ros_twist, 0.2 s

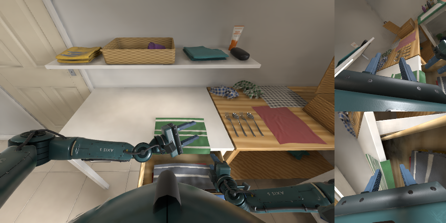R 372 -222 824, 86 1 -51, -51 -1 -86, 50. L 403 -104 1030, 43 -90 2, -48 -25 -84, 50. Base. Head 0 43. Camera 112 0 1403, 73 0 -68, 0 -100 0

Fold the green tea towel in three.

right_twist: {linear: {x: 0.000, y: 0.000, z: 0.000}, angular: {x: 0.00, y: 0.00, z: 0.00}}
right_gripper: {position: 0.050}
left_twist: {linear: {x: 0.061, y: 0.070, z: -0.051}, angular: {x: 0.01, y: 0.20, z: 0.93}}
left_gripper: {position: 0.050}
cmd_vel: {linear: {x: 0.000, y: 0.000}, angular: {z: 0.00}}
head: {pan: 0.00, tilt: 0.00}
